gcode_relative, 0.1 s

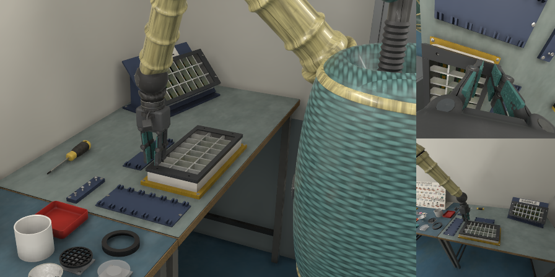R 596 -331 91, -1 -2 -100, 98 -22 -1, 21. Base. Camera 185 1009 790, 17 -89 -42, -98 -20 2

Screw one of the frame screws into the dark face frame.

G91 G1 X25.6 Y4.1 Z-0.2
